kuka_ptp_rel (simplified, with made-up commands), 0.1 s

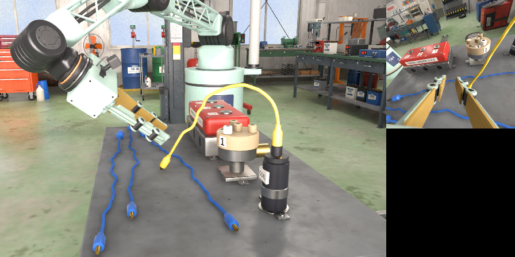R joints 34 76 38 29 108 63, 846 -359 96, -26 73 -63, 93 1 -37, 34. Torso joints 146. Camera 1737 -433 331, -95 18 -25, 19 98 -1

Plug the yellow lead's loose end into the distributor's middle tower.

PTP_REL {A1 0.89, A2 0.05, A3 0.48, A4 2.05, A5 -1.84, A6 2.29}
